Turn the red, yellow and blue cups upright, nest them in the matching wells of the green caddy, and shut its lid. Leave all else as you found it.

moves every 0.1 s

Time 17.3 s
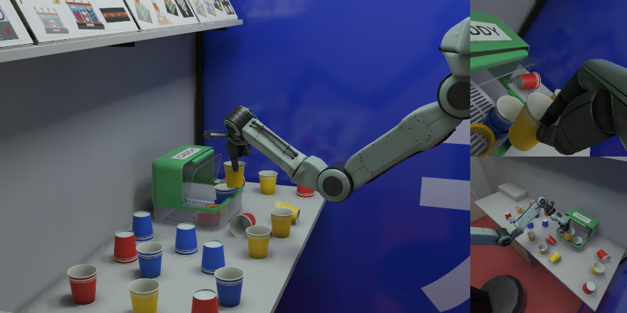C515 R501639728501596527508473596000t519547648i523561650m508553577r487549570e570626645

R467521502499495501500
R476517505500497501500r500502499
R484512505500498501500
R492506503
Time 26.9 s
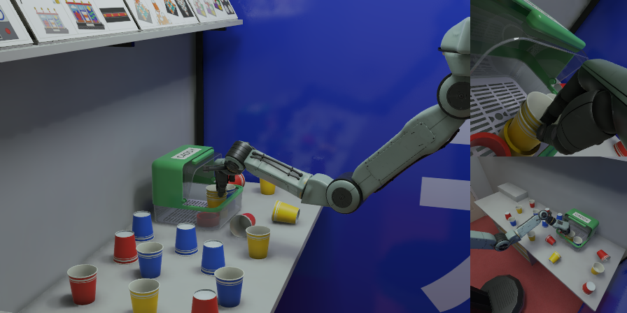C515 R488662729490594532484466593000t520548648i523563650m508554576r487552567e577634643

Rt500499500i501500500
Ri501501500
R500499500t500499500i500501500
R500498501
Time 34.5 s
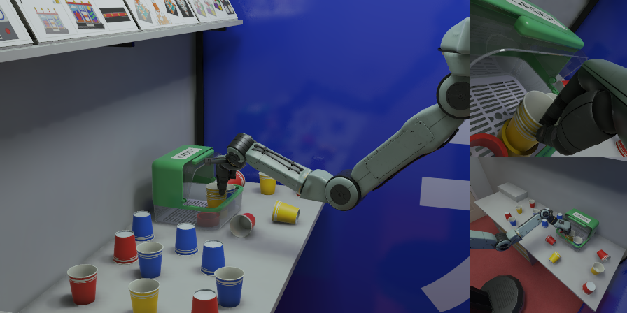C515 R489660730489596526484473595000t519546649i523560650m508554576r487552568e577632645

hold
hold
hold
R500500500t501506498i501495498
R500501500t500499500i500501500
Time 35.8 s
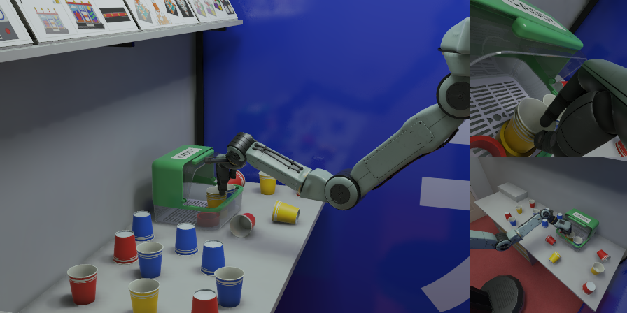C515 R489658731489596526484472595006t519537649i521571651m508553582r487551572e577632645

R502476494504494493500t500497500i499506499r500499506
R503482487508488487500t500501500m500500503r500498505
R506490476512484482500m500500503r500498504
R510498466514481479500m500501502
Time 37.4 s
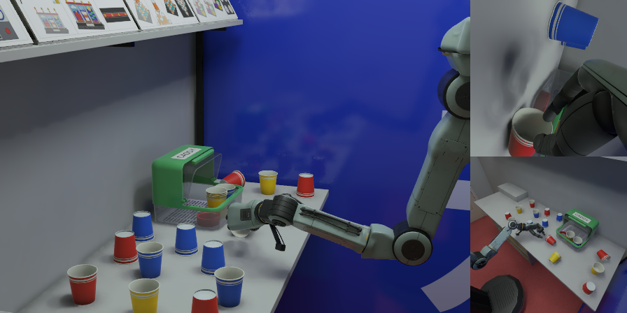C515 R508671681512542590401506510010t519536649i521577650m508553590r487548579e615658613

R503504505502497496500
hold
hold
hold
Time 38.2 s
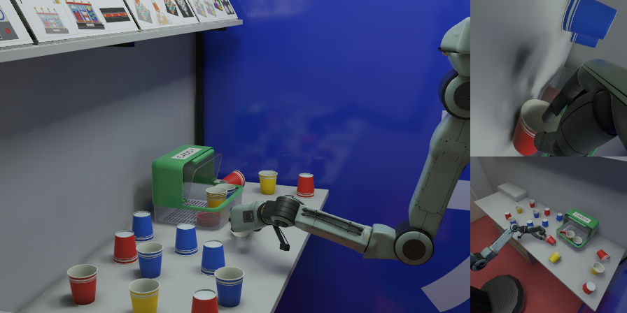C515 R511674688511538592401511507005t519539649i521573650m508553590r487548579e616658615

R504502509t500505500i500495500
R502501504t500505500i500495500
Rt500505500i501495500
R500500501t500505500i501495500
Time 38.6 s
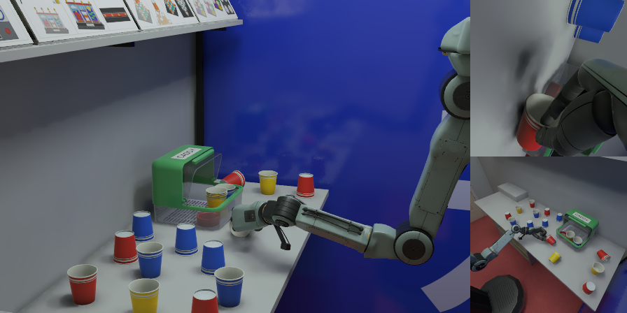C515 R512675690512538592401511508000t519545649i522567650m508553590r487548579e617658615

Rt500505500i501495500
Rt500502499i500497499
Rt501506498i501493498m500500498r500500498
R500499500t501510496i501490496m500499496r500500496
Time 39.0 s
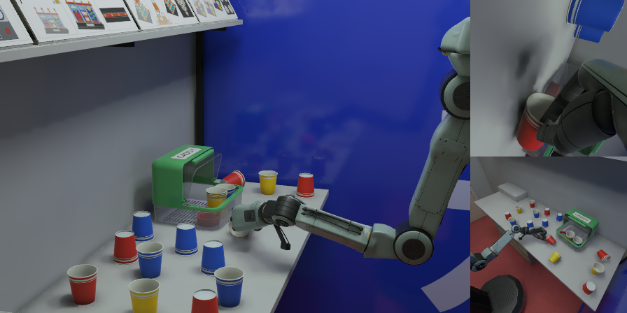C515 R512675691512538592401511508000t519548649i522564650m508553589r487548579e617658615

R500492500498501501500
R500484501496502503500t501510497m500500496r500500496
R499475503492506509500i502491497m500500496r500500497
R498469505487510514500m500500496r500500497
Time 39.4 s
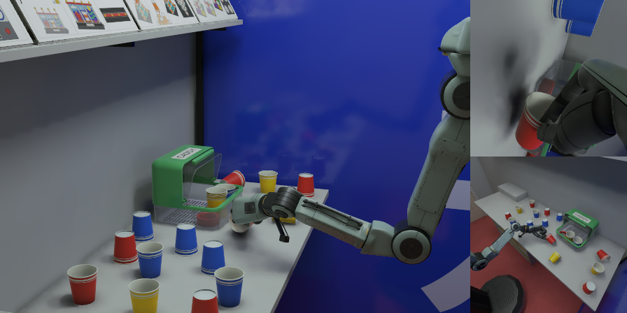C515 R512669691513545588401505512000t519549648i522563650m508552584r487548574e615658616

R493462508482514518500m500500496r500501497
R489458511480516521500
R485458514479517522500m500500496r500501497
R483461515479517522500
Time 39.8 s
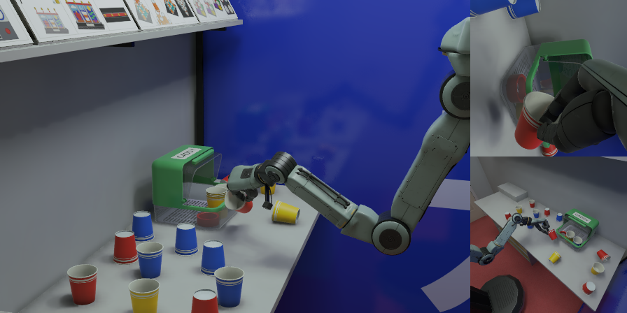C515 R508653695512572568409482536000t519549648i523564650m508552579r487549571e602653622

R480467515480517522500m500501497r500501497
R478473516480518523500
R477479517479518522500
R477486519480518522500m500501499r500501499
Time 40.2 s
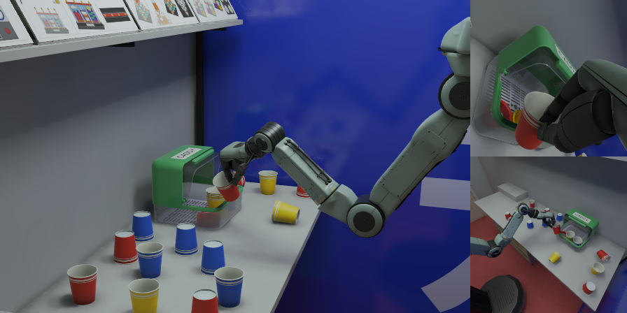C515 R499642700501590544428470563000t519549648i523564650m508553577r487550568e588645632

R478495521481518522500
R480504521481517521500
R482511519484515517500
R485515517488511513500
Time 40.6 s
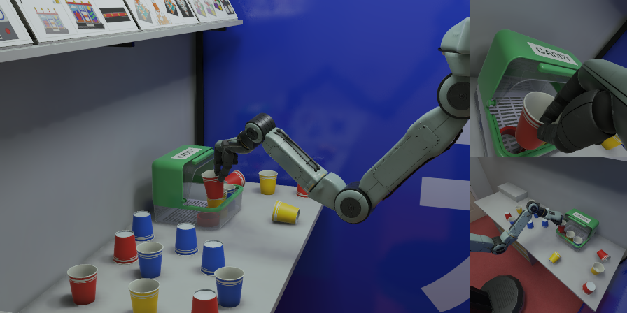C515 R488642709477596516460476588000t519549648i523564650m508554576r487551567e582639639

R487516512494506508500
R489514508
R493508503
R498503501
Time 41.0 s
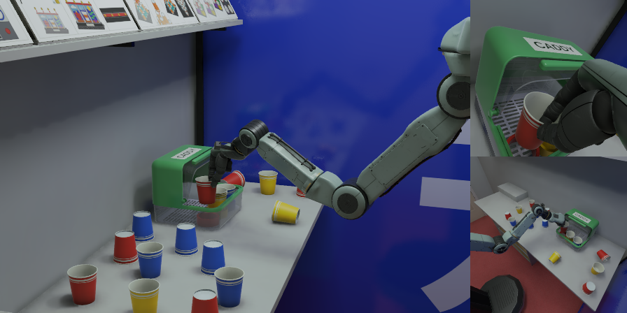C515 R483648712471595512467478592000t519549648i523564650m508554576r487551567e581637641

hold
hold
R501500497502506501500
R502502494503510502500
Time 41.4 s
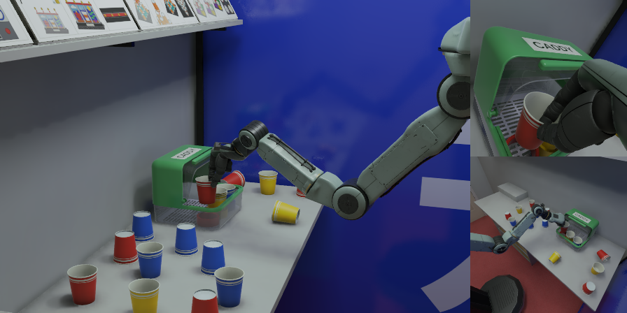C515 R483648712471595515470477593000t519549648i523564650m508554576r487551567e581638640

R501512494503507501500
R501521498502503500500
R500526500
R500526501t502509497
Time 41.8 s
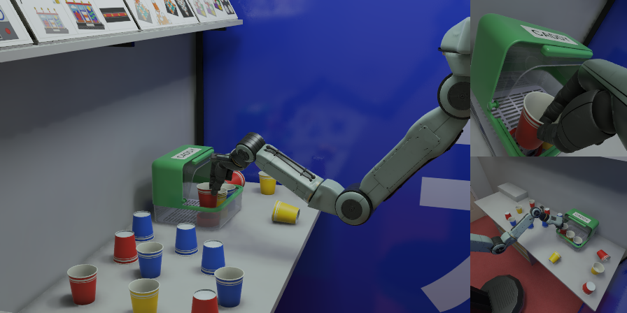C515 R483656711471594519477474594000t519549648i523564650m508554576r487551567e583640637

R500522500
R500516499
R500509499
hold
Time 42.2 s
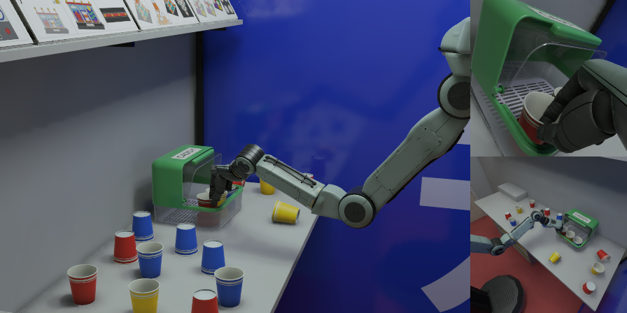C515 R483663711471594519476474594000t520549648i523564650m508554576r487551567e585642636

hold
hold
Rt501504498i500495498
R500501500t500499500i500499500
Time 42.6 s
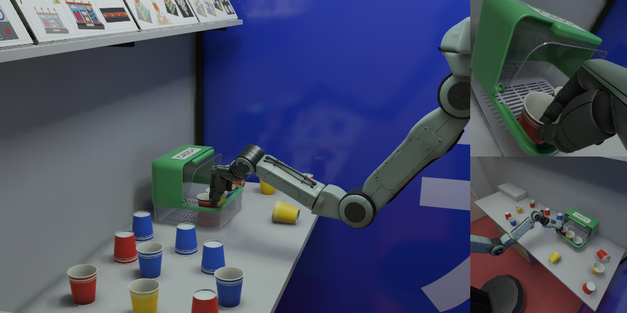C515 R483663711471594519476474594000t520549648i523564650m508554576r487551567e585642636

Ri500501500
hold
R500499501t501500500i500501500
R500498501t500499500i500501500
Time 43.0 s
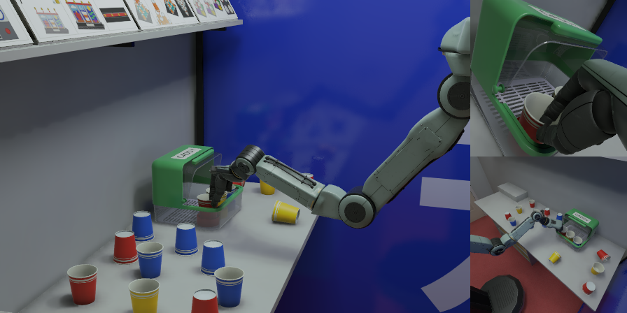C515 R483663711471594519476474594000t519547649i523565650m508554576r487551567e585642636

R500497501t500495500i499506500m500500501r500500501
R500496502t500491500i499509499m500499506r500498506
R501487501t500490500i498510500m500497506
R501478499m500499508r500499506
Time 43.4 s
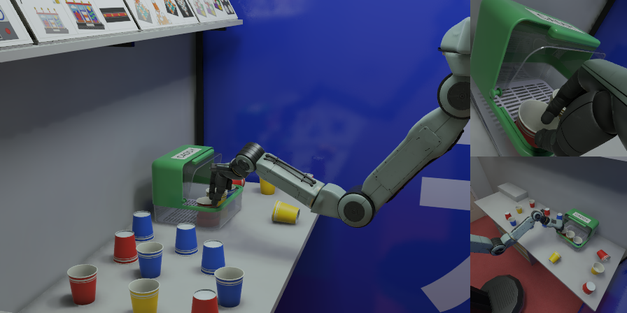C515 R483660712471594519477474594005t520540649i522573650m508553581r487549572e584641637

R499477493500497499500m500501505r500499507
R497481485501493498500m500501505r500499506
R491486472502490498500
R486490459502488497500m500500502
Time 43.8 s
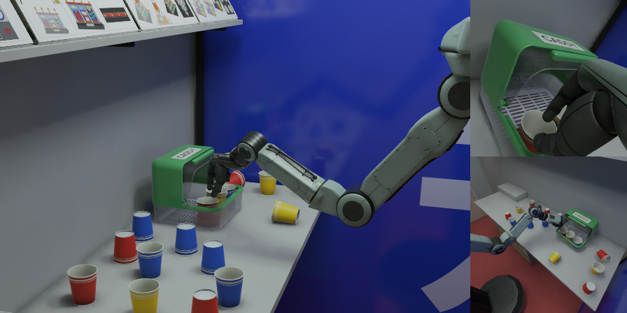C515 R481652705471594518467473591010t520536649i521577650m508553587r487548579e583641635

R482493448502486497500m500500502r500500501
R479495442502485497500
R477497440502486497500
R476498439502487497500
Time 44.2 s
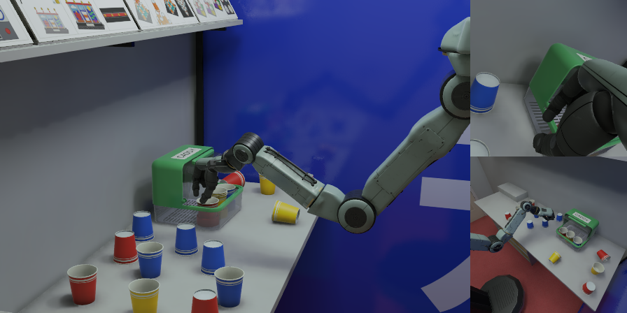C515 R472650680473595516448472581010t520536649i521577650m508553589r487548580e582642627

R476499439502487497500
R477501439502486497500
R477502439502486497500
R477503440501487497500
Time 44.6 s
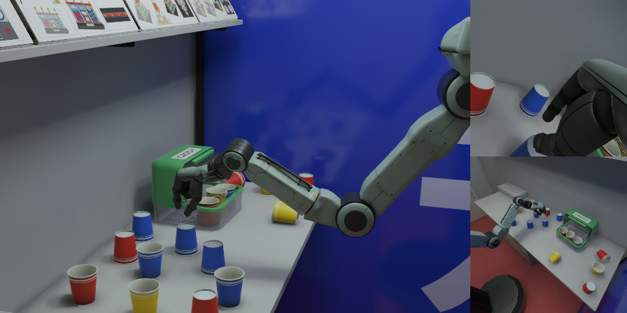C515 R463650657474596514433472569010t520536649i521577650m508553589r487548580e578640618

R478504442501488497500
R480507445502488497500
R484511454501489498500
R488513465501491499500
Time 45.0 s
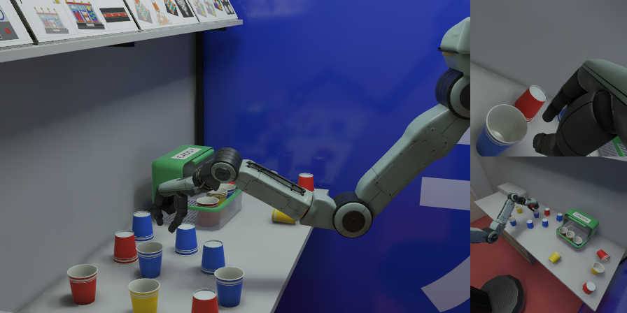C515 R453653630477596512419474553010t520536649i521577650m508553589r487548580e573637610

R492515479500494500500
R496515490
R499510497
R500504499500500500500
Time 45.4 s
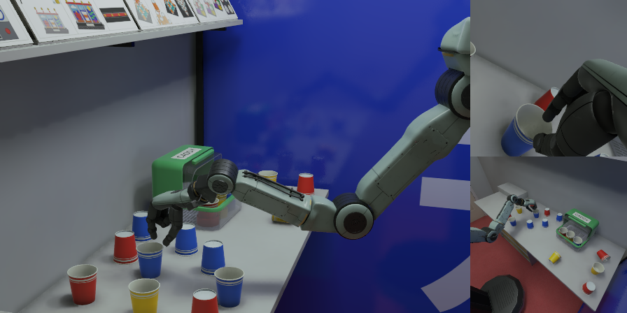C515 R450659623476597511417474549010t520536649i521577650m508553589r487548580e573638608

hold
hold
R500508501t500501500i500497500
R500517502t500505500i501494500
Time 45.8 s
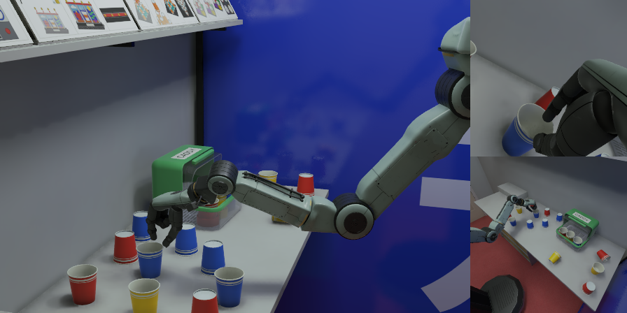C515 R450659623476596512417474549010t520536649i521577650m508553589r487548580e574638608

R501519502i501494500
R500515501t500504500i501494500
R500509500t500504500i501494500
R500504500t500504500i501494500
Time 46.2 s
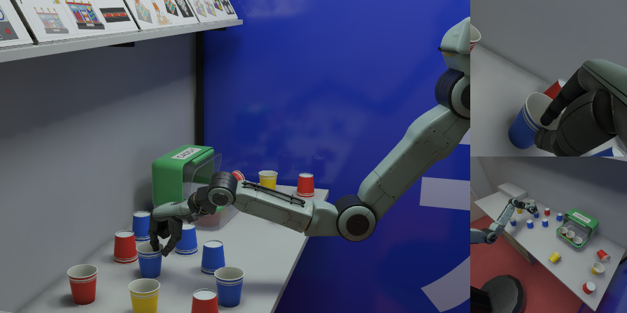C515 R450667624477597512417474549001t520541649i522569651m508553589r487548580e575639608

Rt500504500i501494500
Rt500504500
Rt500504500
Rt500504500
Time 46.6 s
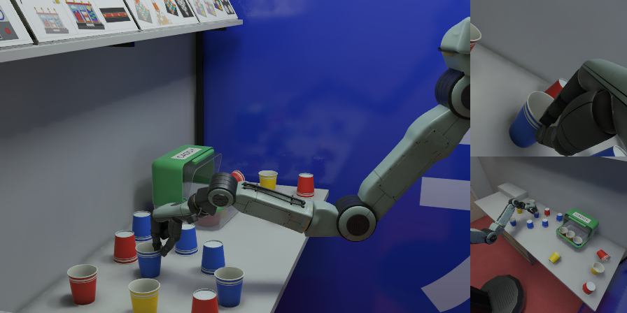C515 R450667624476597512417474549000t520546649i523564651m508553589r487548580e575639608

Rt500502499i500495499
R501499500t500505498i501491497m500500498r500500498
R501491501t501508497i502487496m500500496r500500496
R503482503t501511496i501491497
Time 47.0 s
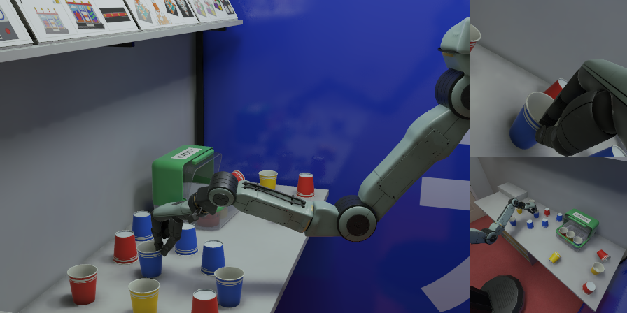C515 R451667624477597512417474549000t520545649i523560650m508553588r487548579e575639608

R512471510500501500500i501494498m500500496r500500496
R522465519500503500500m500500496r500500497
R531464529500505500500t501510497i501492497m500500496r500500497
R537467537500507499500m500500496r500501497
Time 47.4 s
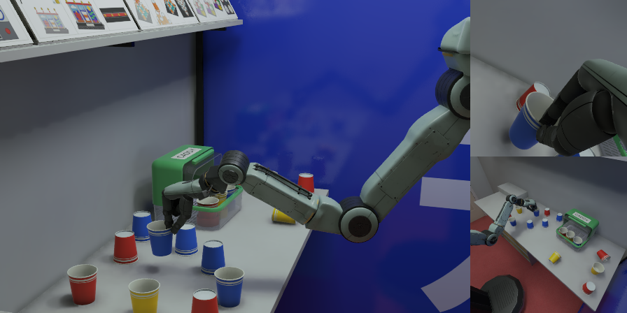C515 R459652632476596513419473552000t519547648i523560650m508553582r487548573e578641611

R539471544500508499500
R538475547500509499500t502510497i501494498m500500497r500501497
R538478549500509499500m500500497r500501497
R537481551500509499500
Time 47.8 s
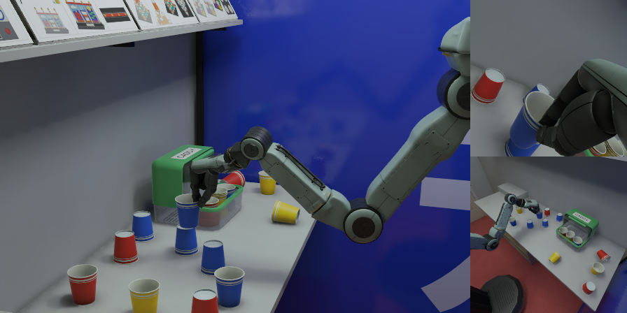C515 R477640651478596515426473562000t519546648i523559649m508553578r487550570e583644617

R535484554500509499500m500501498r500501498
R533486556500510499500
R530489558500510499500
R528491559500510499500
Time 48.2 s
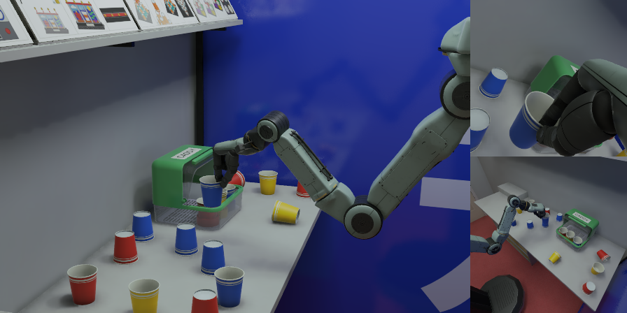C515 R491634675480597517435474572000t519546648i523559649m508554576r487551568e586645627

R525493560501510499500
R522495562501510499500
R518498563501510500500
R514501564501510500500
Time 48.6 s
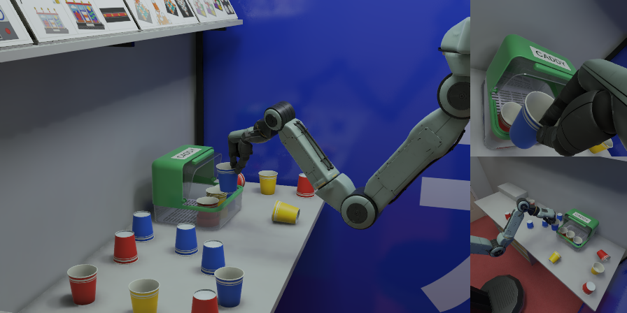C515 R502632702484597520447474581000t519546648i523559650m508554576r487551568e587642638

R508505564501510500500
R503508564500510500500
R496511561501510500500t504511497r500501499
R490514557501509500500
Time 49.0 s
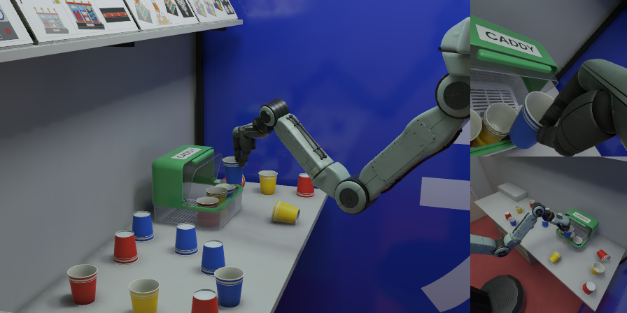C515 R504635730488597521459475588000t519546648i523560650m508554576r487551568e584635650

R486516547501508500500
R484516535502506501500
R484513522502504501500
R486510512
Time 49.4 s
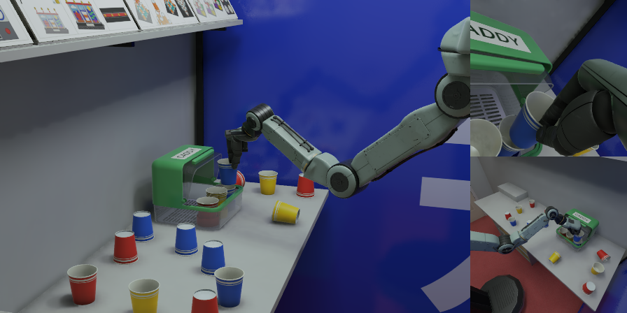C515 R498642747490597523467475591000t519546649i523560650m508554576r487552567e579627657

R491505505
hold
hold
hold
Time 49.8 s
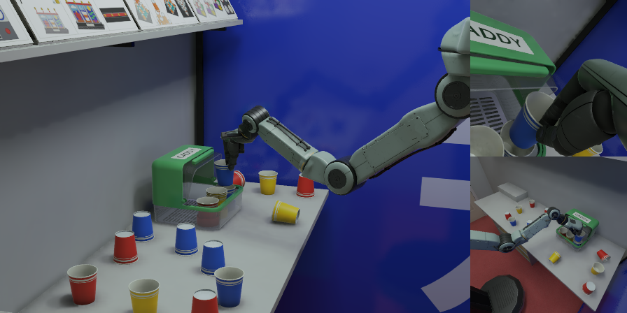C515 R496643749490597523468475591000t519546649i523560650m508554576r487552567e578626658

R499501499
hold
R500503500500499501500
R501507500499499503500
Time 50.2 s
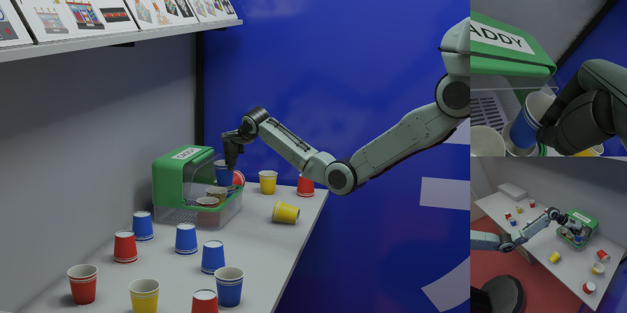C515 R496644748489597524467474591000t519546649i523560650m508554576r487552567e579626658

R502515500499499503500
R501522500
R500526500500500501500
R500528500
